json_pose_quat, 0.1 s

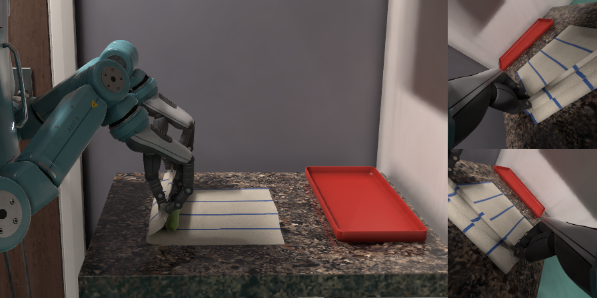R 380 41 133, -2 0 -100, 99 11 -2, 0, tips 15 40 125, 22 52 126, 4 48 125. L 380 273 132, -3 0 -100, -100 -8 2, 0, tips 16 -39 125, 22 -51 126, 5 -47 125. Base. Camera 435 -1015 518, 3 96 -27, 100 -3 1
{"right": {"position": [0.380, 0.041, 0.133], "rotation": [0.009, -0.666, -0.746, 0.006], "gripper": 0.000, "thumb": [0.015, 0.040, 0.125], "index": [0.022, 0.052, 0.126], "middle": [0.004, 0.048, 0.125]}, "left": {"position": [0.380, 0.273, 0.132], "rotation": [0.007, 0.736, -0.677, -0.011], "gripper": 0.000, "thumb": [0.016, -0.039, 0.125], "index": [0.022, -0.051, 0.126], "middle": [0.005, -0.047, 0.125]}, "base": [0.000, 0.000, 0.000]}

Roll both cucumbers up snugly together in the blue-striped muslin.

{"right": {"position": [0.403, 0.041, 0.114], "rotation": [0.007, -0.666, -0.746, 0.004], "thumb": [0.019, 0.075, 0.107], "index": [0.018, 0.028, 0.114], "middle": [0.005, 0.038, 0.119]}, "left": {"position": [0.403, 0.274, 0.112], "rotation": [0.005, 0.736, -0.677, -0.009], "thumb": [0.019, -0.072, 0.108], "index": [0.018, -0.026, 0.113], "middle": [0.005, -0.037, 0.119]}}
